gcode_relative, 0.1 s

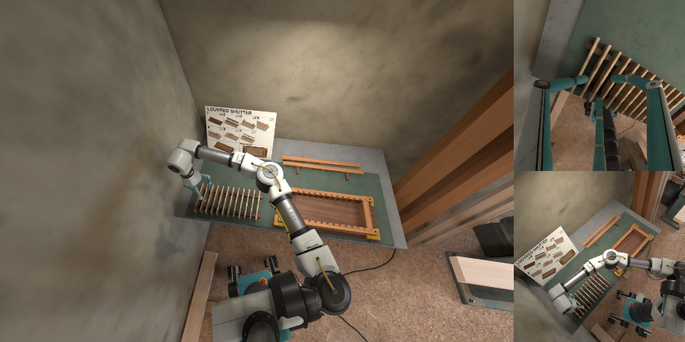R 555 173 114, -4 -8 -100, -35 -93 9, 53, tips 0 -33 200, 29 17 199, -29 17 200. Base. Camera 120 -17 998, 49 -11 -86, -21 -98 0

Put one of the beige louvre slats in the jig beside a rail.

G91 G1 X2.3 Y5.7 Z-8.2
